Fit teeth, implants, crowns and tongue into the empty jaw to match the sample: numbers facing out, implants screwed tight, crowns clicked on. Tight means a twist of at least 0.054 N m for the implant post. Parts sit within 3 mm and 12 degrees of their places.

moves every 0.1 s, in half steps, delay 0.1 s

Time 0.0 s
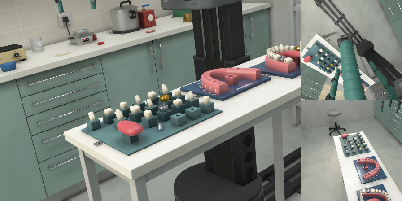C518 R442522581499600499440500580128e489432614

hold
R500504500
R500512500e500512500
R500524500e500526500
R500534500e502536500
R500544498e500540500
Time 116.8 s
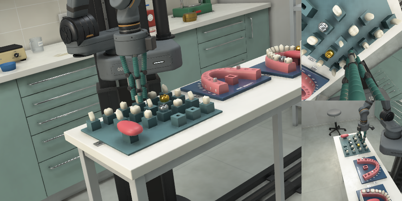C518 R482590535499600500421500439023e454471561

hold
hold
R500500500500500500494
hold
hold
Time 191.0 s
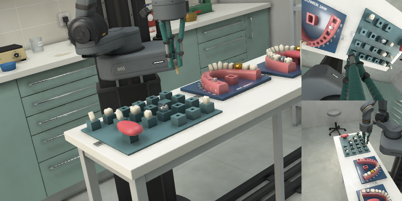C518 R516570554499600499522500402018e465469564

R570502583502496498500
R570502583502494498500
R568502582502494498500
R565506576502496498500
R554510562502496498500
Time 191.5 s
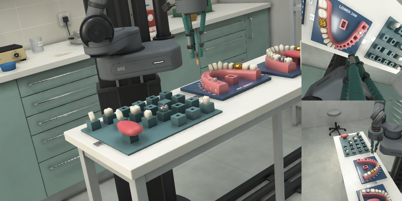C518 R533570575499600500526500403018e479471567

R539512547
R522514529502498498500
R509516511
R502514500
R500508498500500500500
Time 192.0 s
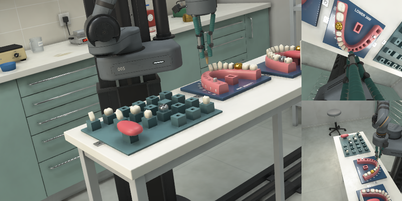C518 R540574584500600500528500404018e489475570

R500504500
hold
hold
hold
R500522500e514500497
R500544500e524502498
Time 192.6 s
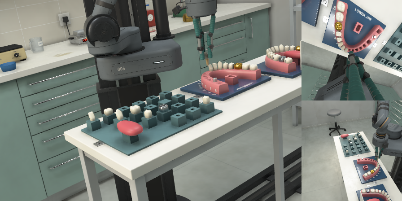C518 R540575583500600500528500404018e490475570

R502546498
R500534500
R498528500
R498524500
R500516500
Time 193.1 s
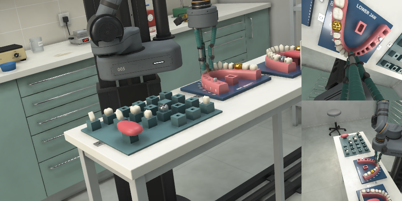C518 R540586583499600500528500404018e495477571

hold
hold
R500500500500500500510
R500500500500500500505
hold
